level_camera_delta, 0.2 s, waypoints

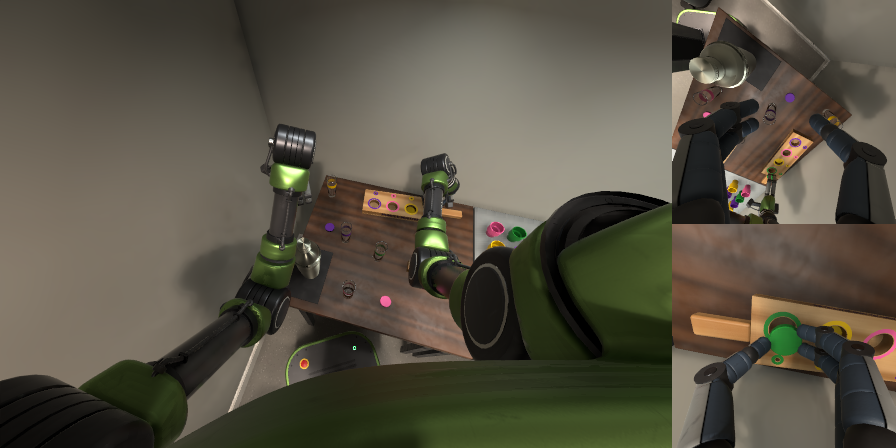R 383 808 545, 0 100 0, -100 0 -8, 28, tips 0 -23 145, 12 22 146, -12 22 146. L -99 563 435, 0 100 0, -27 0 96, 56, tips 0 37 146, 12 -35 146, -12 -35 146. Base. Head -15 60. Camera 884, 0 87 50, 100 0 0

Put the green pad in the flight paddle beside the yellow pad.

R502501503501500500485t500507498i500494498m500494499 L500500500500500500501t500500499i500499500m500499500 B500500500
